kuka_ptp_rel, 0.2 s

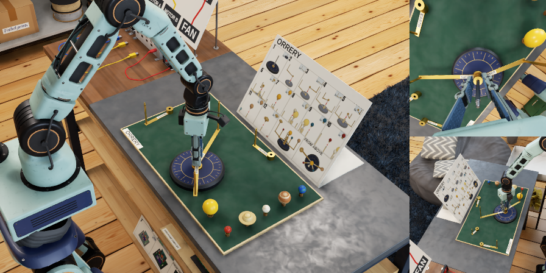R joints 11 33 7 119 -8 28 -137, 449 -38 77, 0 0 -100, -67 -74 0, 26. Torso joints 411. Base. Camera -186 -1033 1242, 41 61 -68, 84 -55 1

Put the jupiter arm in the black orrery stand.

PTP_REL {A1 -0.09, A2 0.08, A3 -0.03, A4 -0.03, A5 -0.01, A6 -0.04, A7 0.07}
GRIP(37.1)
